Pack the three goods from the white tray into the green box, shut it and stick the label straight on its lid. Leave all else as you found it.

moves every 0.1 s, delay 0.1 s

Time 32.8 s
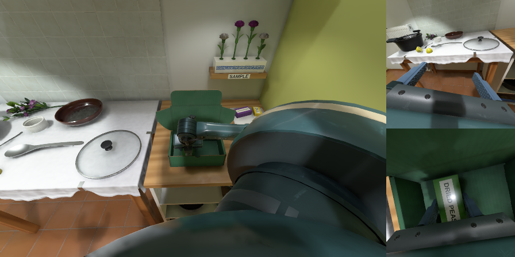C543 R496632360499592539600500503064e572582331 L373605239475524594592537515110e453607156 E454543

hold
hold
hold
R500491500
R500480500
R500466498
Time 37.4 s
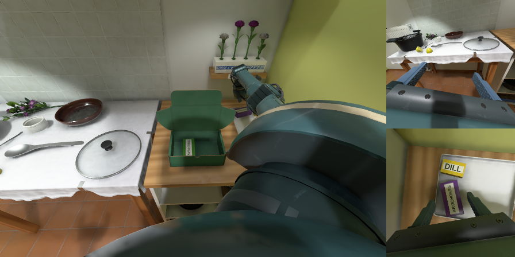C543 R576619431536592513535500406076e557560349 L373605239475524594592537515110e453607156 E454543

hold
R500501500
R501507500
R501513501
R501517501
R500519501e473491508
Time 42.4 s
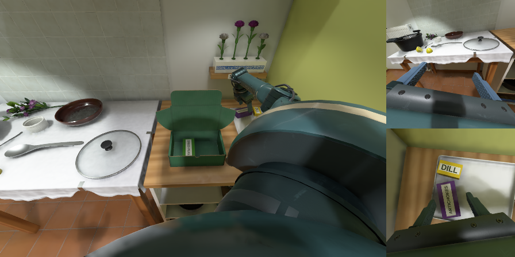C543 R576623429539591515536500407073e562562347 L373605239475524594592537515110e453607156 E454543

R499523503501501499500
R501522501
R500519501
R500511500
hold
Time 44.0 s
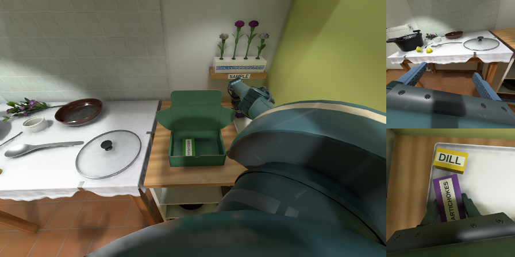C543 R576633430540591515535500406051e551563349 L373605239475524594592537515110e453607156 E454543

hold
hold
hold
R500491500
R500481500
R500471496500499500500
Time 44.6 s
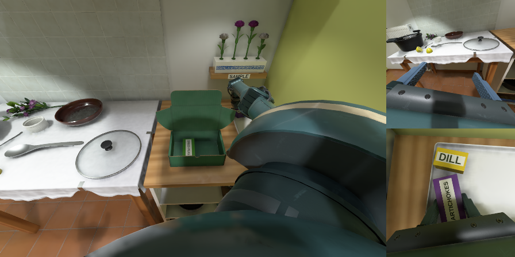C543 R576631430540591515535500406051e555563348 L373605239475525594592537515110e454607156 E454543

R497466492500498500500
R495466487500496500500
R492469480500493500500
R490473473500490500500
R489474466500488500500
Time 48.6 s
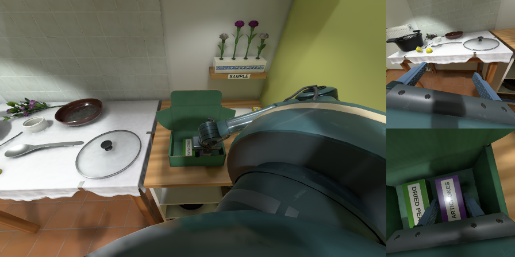C543 R514632359499590543600500503061e585556336 L373605239475524594592537515110e453607156 E454543

hold
hold
R500491500
R500480500
R500465500
R501455499
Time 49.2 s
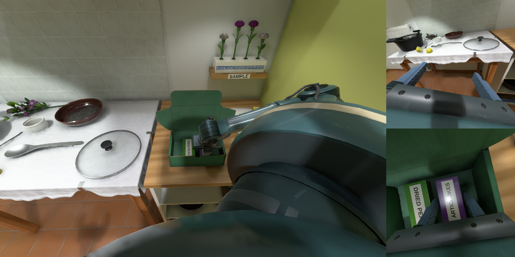C543 R514627359499591542600500503061e586551336 L373605239475524594592537515110e453607156 E454543

R505448499
R510449500
R525458503
R540470506
R550481508
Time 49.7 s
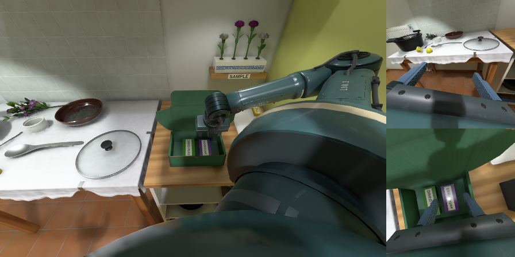C543 R522603359499590543600500503061e593520328 L373605239475524594592537515110e454607156 E454543

R553488509500501501496
R555492509500502501500
R556494508500503500500
R556496506501505499500
R555499507501506500500
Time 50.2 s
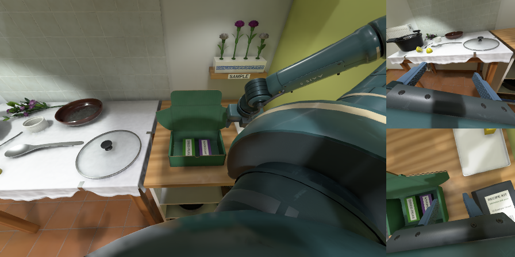C543 R550598363500591542600500499057e595496307 L373605239475524594592537515110e453607156 E454543

R553502514501505500500
R549506523501505500500
R542510532500504499500
R535513539500503499500e491507527
R528514545
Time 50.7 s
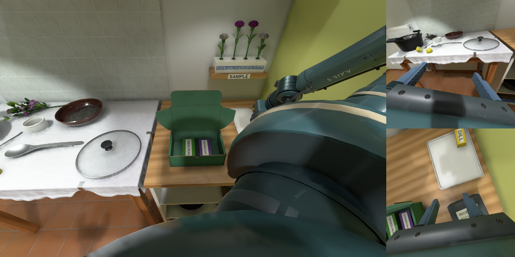C543 R575601374504590543600500491057e593494309 L373605239475524594592537515110e453607156 E454543

R524515547
R520516549500501500500
R518516550
R516516550
R515516551
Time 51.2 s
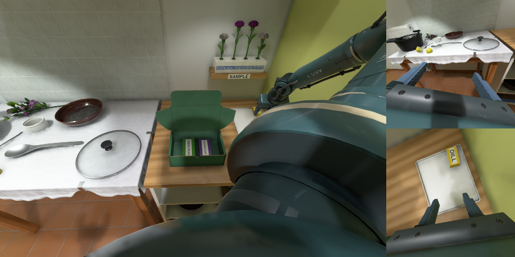C543 R587609399505590543599500489057e594511322 L373605239475524594592537515110e453607156 E454543

R515517551
R515517550
R515516546
R513514542
R510512533
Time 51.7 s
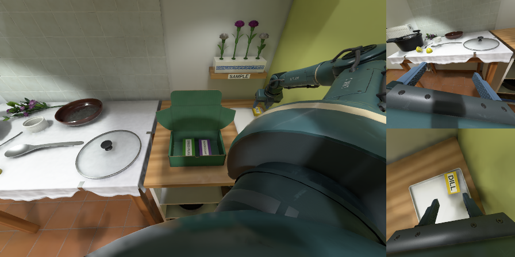C543 R596617425505590543599500489057e590539334 L373605239475524594592537515110e453607156 E454543

R506509524
R503505513
hold
hold
hold
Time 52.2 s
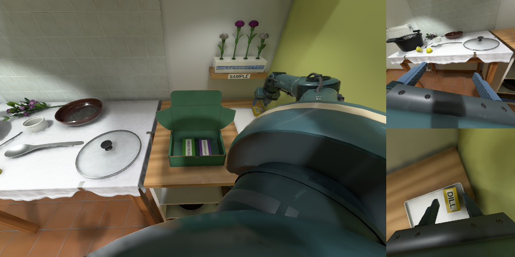C543 R598620433505590543599500489057e583549338 L373605239475524594592537515110e453607156 E454543

R500508499500499501500
R500515499
R499522499
R499524499
R500522499
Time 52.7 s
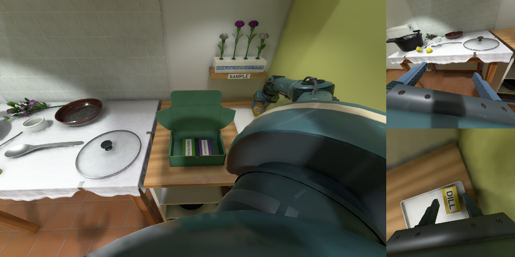C543 R598627433504590543600500490057e580555340 L373605239475524594592537515110e453607156 E454543

R501517500
R500510500
hold
hold
R500499500500500499479
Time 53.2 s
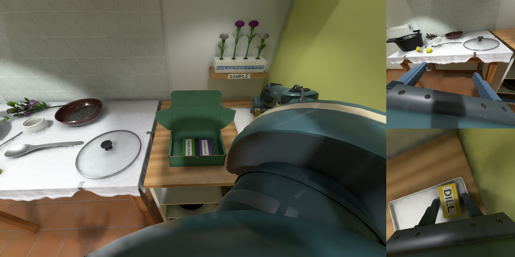C543 R598633433504590543600500490057e577559341 L373605239475524594592537515110e453607156 E454543

hold
R500500500500500500500
hold
hold
hold
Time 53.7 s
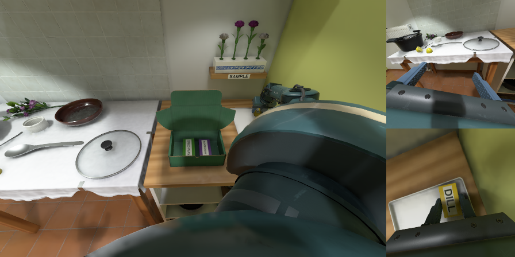C543 R598633433504590543600500490039e577559341 L373605239475524594592537515110e453607156 E454543

R500500500500500500496
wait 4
R500491501
R500480500
R498471493
R494468485
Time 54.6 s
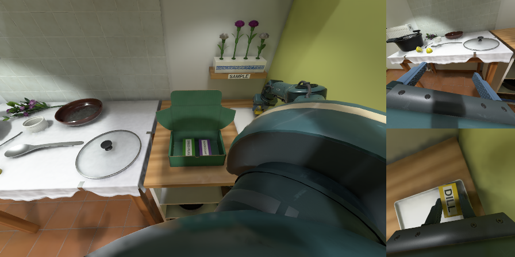C543 R598626432505590544599500490039e583551338 L373605239475524594592537515110e453607156 E454543

R489472474
R484482464
R481491455e515446480
R479493451500500500500e509450480
R478492449
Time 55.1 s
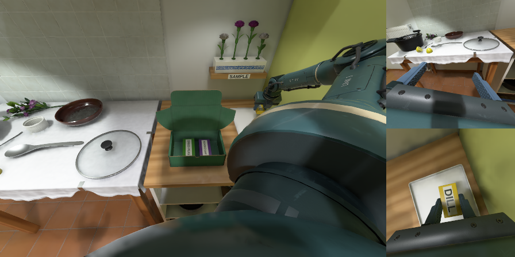C543 R590617413505590544599500490039e593523328 L373605239475524594592537515110e453607156 E454543

R478492448
R478492448
R477492448e494465484
R475492449
R473492451500499501500
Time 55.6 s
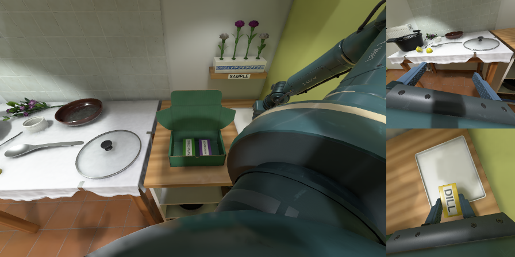C543 R579612386505590544599500490039e592503319 L373605239475524594592537515110e454607156 E454543

R470493453500498500500
R465493457499497500500
R459494464499496500500
R452496474500495500500
R447498483500494500500e500517515
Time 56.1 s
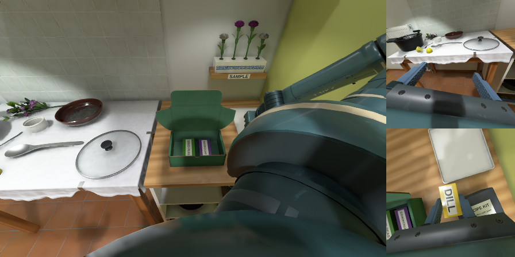C543 R559609365502590544600500495039e598503311 L373605239475524594592537515110e453607157 E454543

R444500490500494500500
R443502492500495500500
R443504492500496500500
R445505492
R448506492
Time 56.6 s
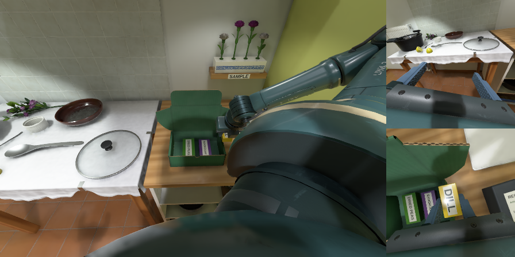C543 R530609360499590544600500503039e595522327 L373605239475524594592537515110e453607156 E454543

R454506493
R466504495
R478502496
R490501498
hold
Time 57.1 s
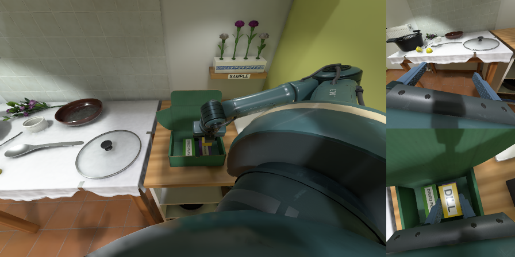C543 R514611358499590544600500503039e588543336 L373605239475524594592537515110e453607156 E454543

hold
hold
R501509501
R500519503
R500526504
R500526503
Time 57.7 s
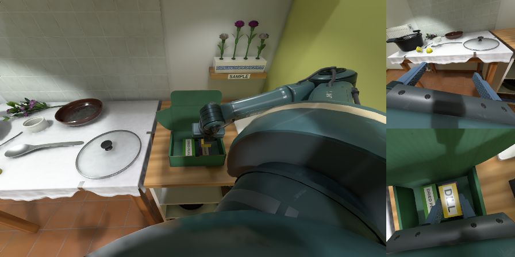C543 R514616359499590544600500503039e587546337 L373605239475524594592537515110e453607156 E454543

R500522502
R501517501500500500510
R500509500
R500503500
R500500500
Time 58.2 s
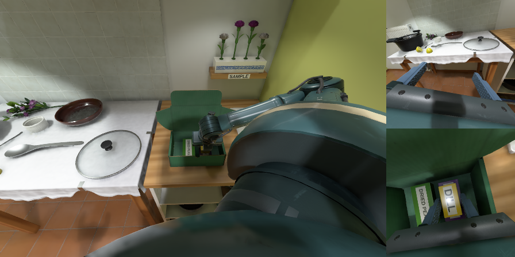C543 R514625359499590544600500503049e585550337 L373605239475524594592537515110e453607156 E454543

hold
hold
R500490500 L500498502500500500460
R499479500500499500500 L501496504500500500460
R492469499500495500500 L502493507500500500460
R484465496499490499500 L502491510500500500460
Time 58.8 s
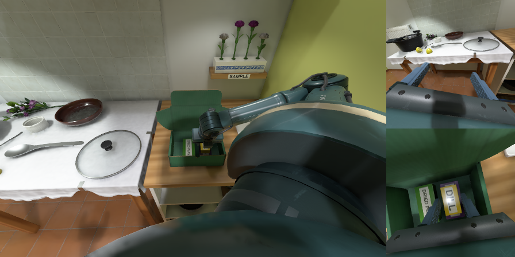C543 R513618359498590544600500506049e586546337 L373603240475524594592537515091e453607157 E454543

R476466495499486498500 L502488513500500500460
R470471493499482497500 L502488513500500500460
R468474493499481497500 L503488513500500500460
R469475493499481497500 L502489511500500500466
R474479494499484498500 L502491508
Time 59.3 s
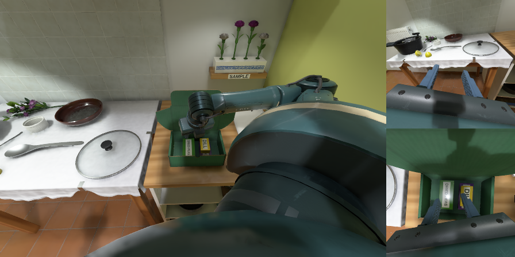C543 R499602356489591541593495535049e580552341 L374597247475525594592537515046e449607158 E454543

R481484495499488498500 L501495506
R490492498500494499500
R496498500500498500500 L500499501
hold
R500500500
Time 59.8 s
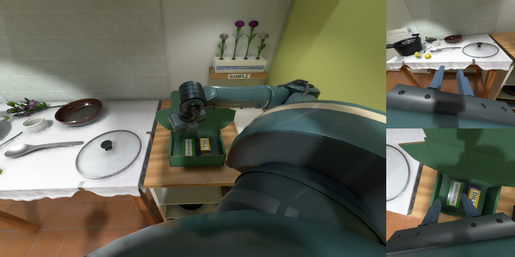C543 R493598355486591539589494546049e575555343 L375596249475525594592537515030e448607158 E454543

hold
L499500501500500501500
L496498503500499504500
L491495507500498508500
L487492511499497512500e490501506
L482488515498496517500e486501506
L479483518498495522500e483501509
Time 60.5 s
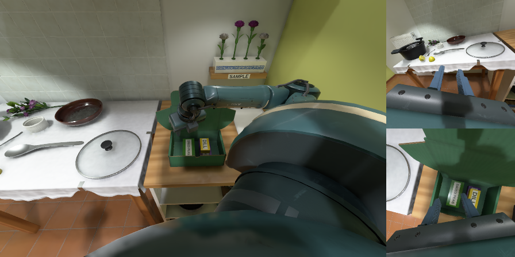C543 R494598355486591539589494546049e575555342 L370593252469522593585549517030e444608161 E454543

L477477521498495527500e481501512
L477470524498494532500e478500514
L478462526498493536500e476499515
L481453527498492541500e473497517
L487444528499492546500e471495518
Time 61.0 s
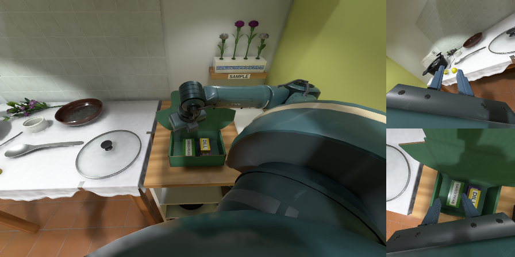C543 R494598355486591539589494546049e575555342 L359578264452503588544587521030e432607169 E454543

L497436529499491551500e469493519
L509430530500490555500e468490520
L522425529501490560500
L537425528501489564500
L551430526502488568500
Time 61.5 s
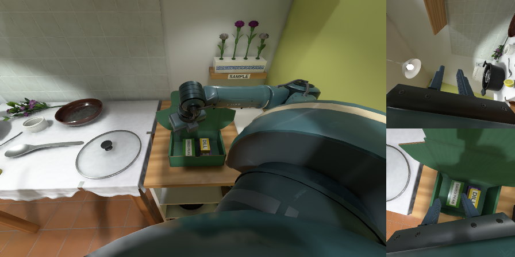C543 R494598355486591539589494546049e575555342 L362543280460455580448583520030e415602179 E454543

L565438524504487571500
L573452522506487574500
L577468520508486575500
L575487517510486575500
L568504515512487575500
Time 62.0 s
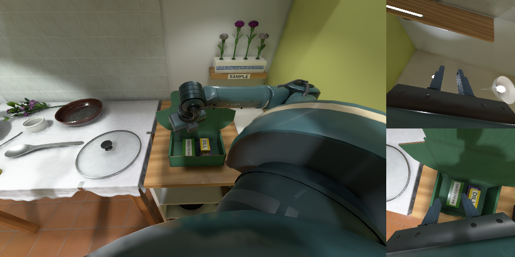C543 R494598355486591539589494546049e575555342 L398517292523433571405468501030e397587189 E454543

L558520513514490574500e474462511
L545533511515493572500e476460508
L530543508514496570500e479460505
L514550504513500567500e482461503
L498552500510503563500e486463501
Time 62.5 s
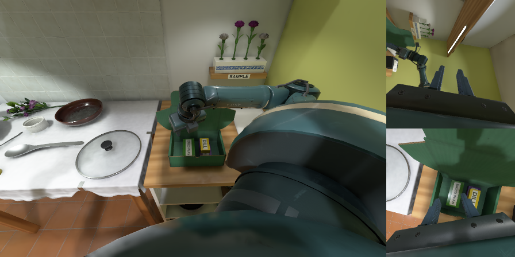C543 R494598355486591539589494546049e575555342 L422532298574486566506404473030e386567193 E454543

L484551497508506559500e489465499
L473547493505507554500e491466498
L464541489502508549500e493468496
L459534486499509544500e495472495
L457527484497509539500e496474496
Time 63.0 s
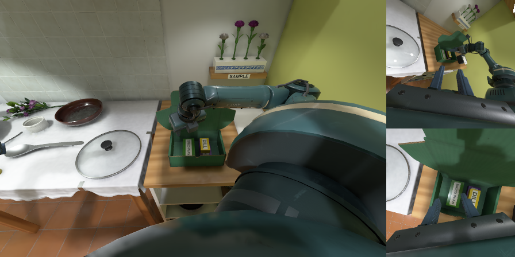C543 R494598355486591539589494546049e575555342 L410556294563552558578454458030e381551192 E454543

Re500499501 L458520483495508533500e499478496
L461513483495506528500e499483495
L466509484495505523500e499484497
L473507487495504517500e500489496
L480504490496503512500e500493498
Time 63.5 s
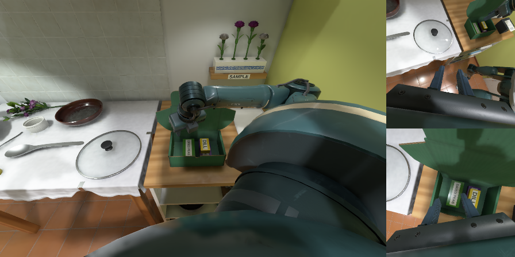C543 R494597355486591539589494546049e575554343 L390564285533582546586494449030e381541189 E454543

L487501493497502507500e500494498
L494502496498501503500
hold
hold
hold
